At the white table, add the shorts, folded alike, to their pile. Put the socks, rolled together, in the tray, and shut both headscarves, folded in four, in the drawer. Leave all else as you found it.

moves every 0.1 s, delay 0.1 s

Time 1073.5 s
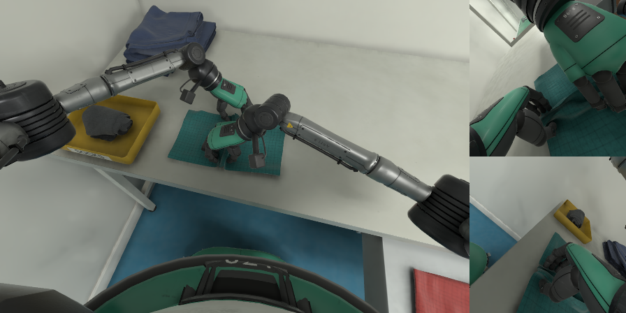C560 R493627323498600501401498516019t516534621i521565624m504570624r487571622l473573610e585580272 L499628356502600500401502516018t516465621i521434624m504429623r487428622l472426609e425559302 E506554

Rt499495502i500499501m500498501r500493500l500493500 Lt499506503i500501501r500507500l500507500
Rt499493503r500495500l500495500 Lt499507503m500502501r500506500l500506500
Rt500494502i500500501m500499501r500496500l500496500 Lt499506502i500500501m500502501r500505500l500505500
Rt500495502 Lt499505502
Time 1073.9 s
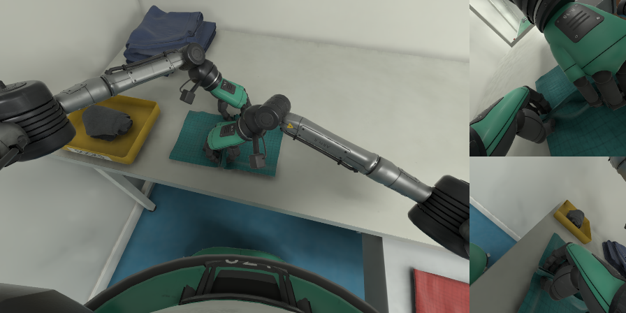C560 R493627323497600501401497516015t515534622i521563624m504566624r487564622l473565610e585580271 L499628356502600500401502516013t516464622i521438624m504434624r487436622l472434609e425559302 E506554

Rr500497499l500498500 Lt499505502i500499501r500503500l500502500
Rt500496501r500497499l500498500 Ll500502500
Rm500499500 Li500500501m500501501r500502500
Rt500496501r500498500 Lr500502500l500502500
Lm500502500
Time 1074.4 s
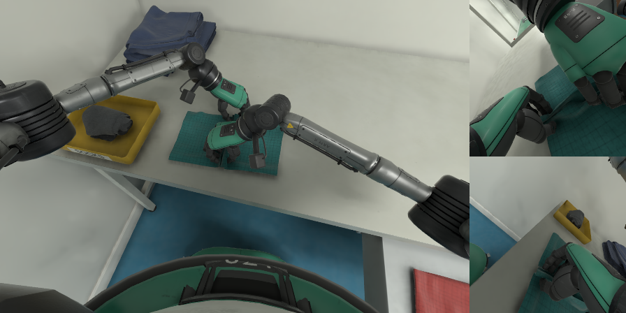C560 R493627323497600501401497516017t515531623i521562625m504564624r487560621l473561610e585580271 L499628357502600500401502516016t516468624i521439625m504435625r487441622l472439609e425559302 E506554

Rt500495501i500501501m500502501r500501500l499501500 Lt500503500i500498500m500501500r500499500l500500501
Rt500489502i500509502m500509502r500510501l498510502 L498503500500500501500t499511501i501490501m500492501r500490501l499490502
R501502501500500499500t500480502i500520501m500518501r500517501l497522501 Lt499520501i500479501m500482501r500477501l500478501
Rt500477501i500521500r501521500l498523500 Lt500523501i500476500r500474500l499476499
Rt500479500i500519499m500517499l501514498 Lt500520500i500479499m500482500l501484498
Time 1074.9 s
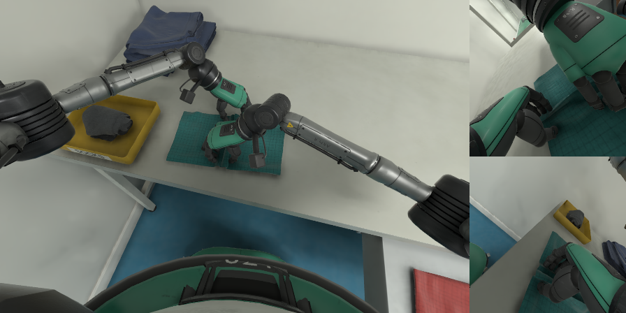C560 R493626323498600501401498516040t515520625i521575626m504576626r487572623l470577611e585580272 L499628357502600500401502517040t514480625i521426626m504425626r487426623l471424611e425559302 E506554

Rt500484499i500510499m500510499r500511499l503508498 Lt501515499i500485498m500486499r500491499l502493499
R501503500t500488499i500503500r500507499 Lt501511499i500496500m500487499l502497499
Rm500501500l501503499 Li500501500l501497499
Rt500496499i500499500r500502500 Lt501503500m500495500
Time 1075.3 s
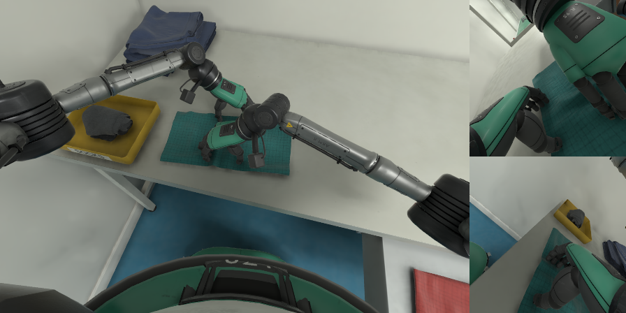C560 R493627323499600501401499516071t515502624i521588626m504588625r488587622l473589609e585580272 L499628357501600500401501517073t515497624i521409625m504409624r487413622l473413610e425559302 E506554

Rt500504500i500499500r500497500l500497500 Lt501492501i500505501m500502501r500504500l499501499
Rt501515501i500495500m500497500r500495500l500496500 Lt501482500i500508500m500507500l499501499
Rt501524500i500491500m500495500 Lt501474498i500512500m500509500l499500499
Rt501523500i500490500m500494500r500497500l499498500 Lm500508500r500502500l499498498
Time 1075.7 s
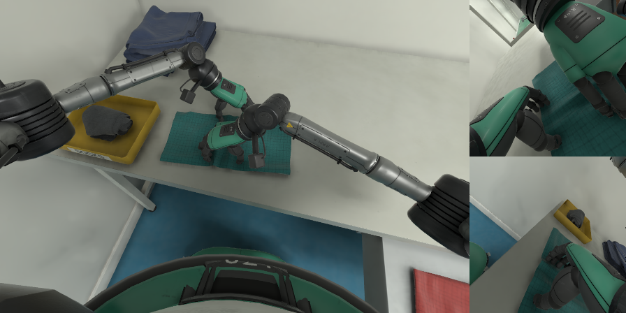C560 R493627323499600501401498516065t515506624i521585626m504587625r488584621l473586609e585580272 L499628357501600500401501516060t515489624i521416625m504412625r487416622l474418611e425559302 E506554

Rt501515499m500494500r500495500l499496500 Li500508499m500508500r500507500l499503498
Rt500506499i500495499m500493500r500492500l500492500 Lt500497500i500506499m500508500r500510500l499507498
Rt500501500i500496500m500493500r500491500l500491500 Lt500502501r500510500l500508499
Rt500499500i500497500r500492500l500492500 Lt500504501i500502500l500506500
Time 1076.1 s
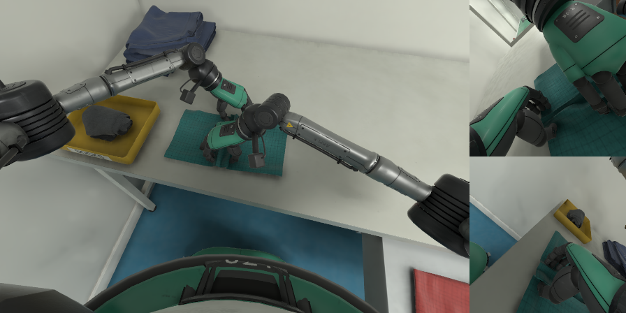C560 R493627323499600501401498516039t515523623i521576625m504579625r488577622l473579609e585580272 L499628356502600500401502517034t516472623i521426624m504422624r487424622l473422609e425559302 E506554

Rl500495500 Li500501501m500503501r500504500l500504500
Ri500498500m500498500r500496500l500496500 Lt500504501r500503500l500503500
Rt500498501i500499500m500498500 Lt500504501
Lm500502500r500502500l500502500
Rr500499500l500499500
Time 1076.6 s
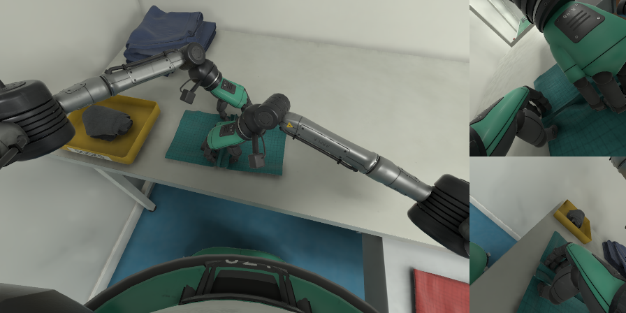C560 R493627323498600501401498516036t515523624i521573625m504574625r488569622l473571609e585580272 L499628356502600500401502517035t515476624i521427625m504425625r487431622l473429609e425559302 E506554

Rt500496501i500502501m500502501r500502501l500502500 Lt500504501i500498500m500500501r500499500l500499501
R501502500t500487501i500511501m500511501r499513502l500509501 Lt500514502i500489501m500490501r500487501l500490501
Rt500476501i500521500m500519501r500523501l499523498 L498502500t500525502i500479501m500481501r500481501l500479499
Rt500475500i500522499m500519500r500520500l499524496 Lt500526500i500477500m500478500r500477500l500478497
Rt500478499m500518499r500515499l500517495 Lt501523498m500482499
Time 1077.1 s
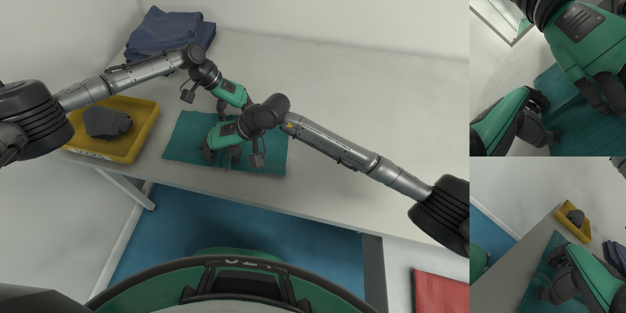C560 R493626323498600501401498516065t515508625i521589626m504587626r487586623l472588609e585580272 L499627357501600500401501517064t515491626i521412627m504412626r487416623l472413610e425559302 E506554

Rt500486497m500513498r500509498 L499503500t501515497m500488499r500489498l500492497
Rt500490498m500510499 Lt501512498m500491499
Rt501494498m500506499r500503499 Lt500507498
Rm500501500 Lt500503499
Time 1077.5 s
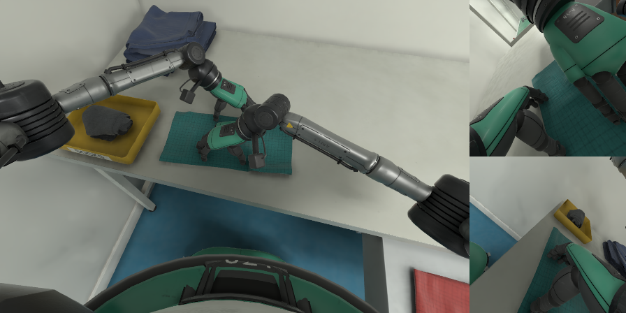C560 R493627323499600501401498516095t514491624i521598625m504603625r488598621l473597606e585580272 L499628356501600500401501516095t515511623i521402626m504399625r487402621l472402606e425559302 E506554

Rt501505501i500498500m500498500r500496500l500498501 Lt500493502i500501501m500502501r500504500l500503501
Rt500513503i500495501m500495501 Lt500483504i500506501m500506501l500504502
Rt500519503i500492501m500493501r500496500 Lt500477504i500509501m500508501
Rt500515502i500494501r500498500 Lt500475502i500510501m500508500
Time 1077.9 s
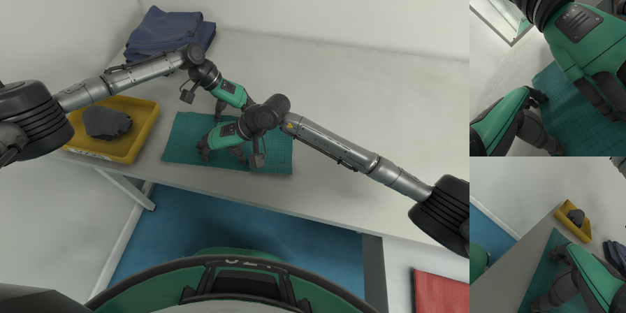C560 R493627323499600501401498516088t515495625i521595626m504601625r488595621l473595607e585580272 L499628356502600500401501516086t515504625i521405627m504401625r487405621l472404607e424559302 E506554

Rt501509501i500498500 Lm500505500
Rt501503500r500498500l500498501 Lt501491500i500502500r500502500l500501501
Rt501500500r500497500 Lt501500499i500499499r500504500l500502501
Rt501499500i500501500 Lt501505499i500497499l500502501
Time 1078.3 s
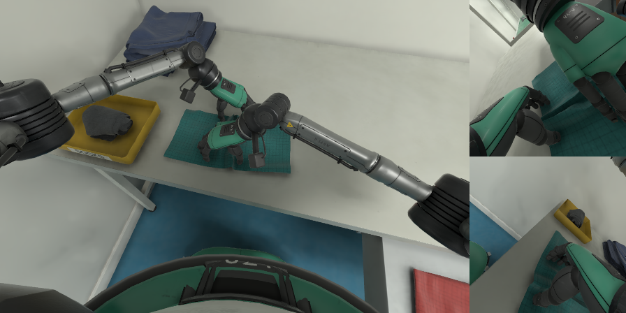C560 R493626323499600501401499516076t515502625i521591626m504597625r488593621l473594607e585580272 L499627357501600500401501516063t515488627i521412627m504407625r487407621l472406607e424559302 E506554

Rt501498500 Lt500506499r500503500l501503501
Ri500502500m500501500 Lt500506499i500499499m500501500r500504500l501504501
R500502500t500498499
Rt500498499 Lt501504499m500501500
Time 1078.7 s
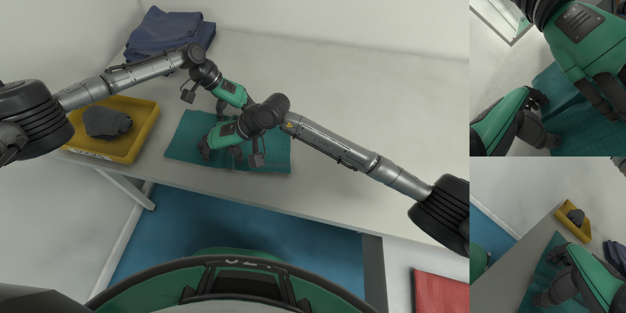C560 R493626323499600501401499516079t515501625i521593626m504597625r488591621l473593608e585580272 L499628356501600500401501517069t514493625i521410626m504408625r487411621l473410609e425559302 E506554

Rt500498499 Lm500502500r500502500l500502500
Rl500499500 Li500501500r500503500
Ri500500499r500499500 Lm500503500l500502500
R500501500t501502501i500499500m500499500 Lt500498500i500502500m500503500
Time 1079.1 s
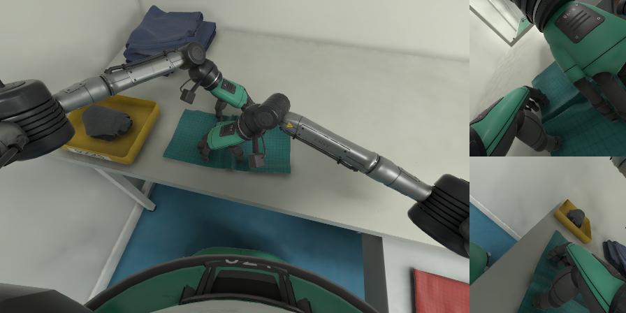C560 R493627323499600501401498516080t515500624i521593626m504597625r488591621l473592608e585580272 L499628356501600500401501517071t515495624i521411626m504408625r487414621l473413609e425559302 E506554

R501497500t501513501i500493500m500496500l499500500 L499498500t501487500i500507500m500506500
R501493500t501526500i500486501m500492500r500499500l499499501 L500495500t502474498i500514500m500509500r500501500l500501500
R501492500t502533497i500483500m500490500 L501493500t502466494i500518498m500512499r500503500l500503500
R501493500t502528494i500484498m500489499r500495500l500495501 L502494499t502472493i500518497m500513498r500508500l500508500
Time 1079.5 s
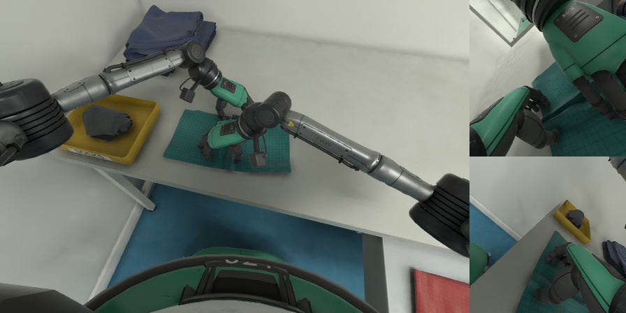C560 R493625323499600501401498516055t515517625i521583626m504591625r488590621l472592608e585580271 L499627356501600500401501517044t516478624i521421626m504416625r487416621l473414609e424559302 E506554

R501496499t499486500i500505499m500495500 L502497499t499516501i500494500m500501500r500502500l499501500
Rt498474502i500512500m500501500r500499500l501500500 L503499499t498525504m500496501
Rl500501500 Ll500497500
R500500500l500501500
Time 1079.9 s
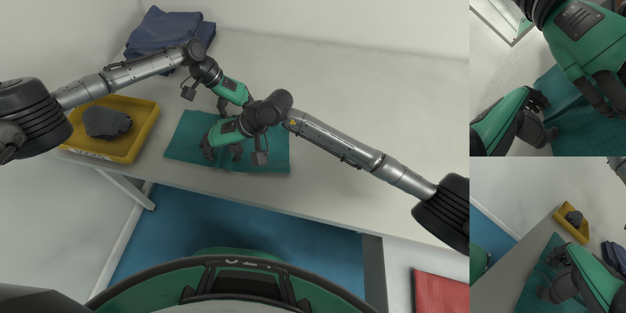C560 R494624323498600501401498516058t515512625i521585626m504586625r488587621l473589609e586579272 L500626356501600500401501516047t515482624i521420625m504420625r487419621l472416609e424558302 E506554

hold
R500501500l500501500 L500501500
R500505500 L499505500
R501508500 L499508500
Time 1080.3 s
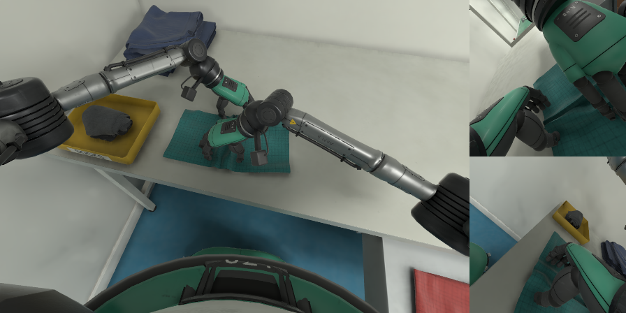C560 R494624323498600501401498516066t515506625i521587626m504587625r488588621l473590609e586579272 L500626356501600500401501517053t515487624i521419625m504419625r487418621l473416609e425558302 E506554

R501509500 L498508500
R501507500 L499505500
L499504500
L499504500
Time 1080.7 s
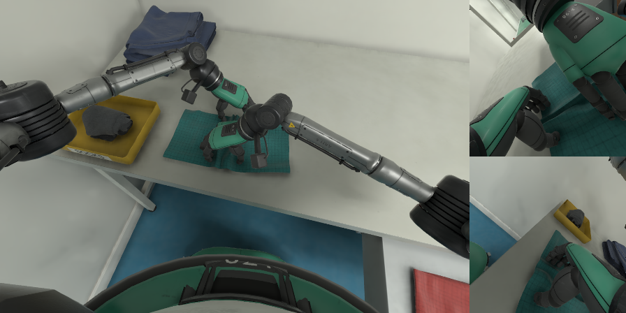C560 R494627323498600501401498516066t514506625i521587626m504587625r488588621l473590609e585580271 L500628356501600500401501516053t515487624i521419625m504419625r487418621l473416609e425560302 E506554

Rt501500500 Lt501501501
hold
Rt501501500i500499500m500498500r500497500l500499500 Lt501497500i500502500m500502500r500502500l500503500
Rt501507500i500493500m500492500r500492500l500493500 Lt500495500i500508500m500507500r500505500l500506500
Rt501511500i500489500m500488500r500488500l500489500 Li500505500m500510500
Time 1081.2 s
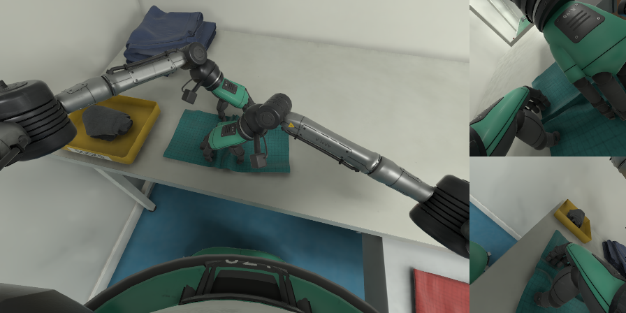C560 R494627323499600501401499516065t514506624i521586626m504586625r488586621l473589609e585580272 L500628356501600500401501516052t515487624i521420625m504419625r487419621l473418609e425559302 E506554

Rt501511500i500489500m500488500r500489500l500489500 Lt500495500i500505500m500504500r500505500l500505500
Rt501511500i500495500m500495500r500495500l500496500 Li500505500m500504500r500505500l500505500
Rt500501500r500495500l500495500 Lt500495500r500505500
Rt501511499i500493499m500497500r500494500l499494500
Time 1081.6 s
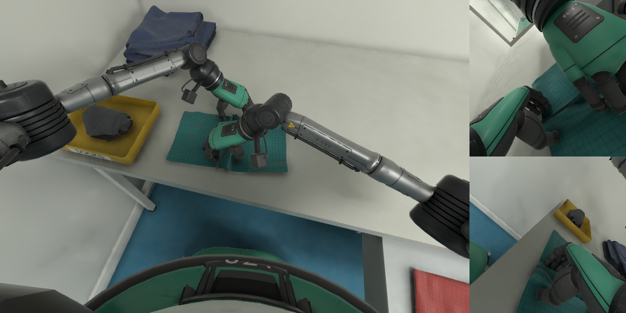C560 R494626323499600501401499516045t515515625i521576626m504574625r488575621l473577609e585580272 L500628356501600500401501516043t515485624i521427625m504427625r487426621l473425609e425559302 E506554

Rt502523495i500486497m500493498l499493500 Lt500495500
Rt503534491i500481495m500490497r500496500l500495500 Lt501495500
R500503500t503525493i500485497m500490498r500495500l500494500 Lt501494500
Rt501508498i500493499r500493500l500493500 Lt501489498i500505499m500502500r500505500l500505500
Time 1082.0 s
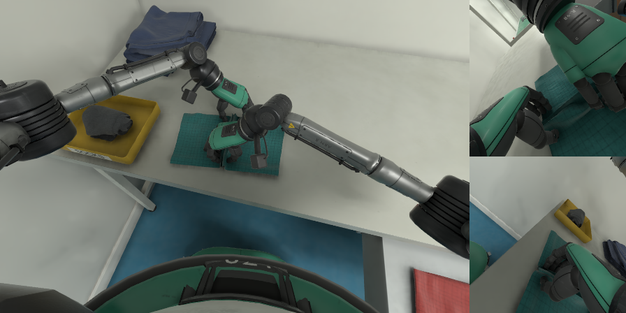C560 R494627323499600501401499516009t516540619i521561622m504566623r488568621l472570609e585580271 L500628356501600500401501516039t515482624i521429625m504428625r487428621l473426609e425559302 E506554

Rt500496502i500497500m500496501r500492500l500493500 Lt502478495i500511498m500505499r500506500l500506500
Rt500494503i500498501r500493500l500494500 Lt502476494i500513497m500507499l500506500
Rt499494503i500499501m500498501r500495500l500496500 Lt501486497i500508498r500504500l500504500
Rt499494502i500500501r500497500l500497500 Lt500499501i500503500r500505500l500505500
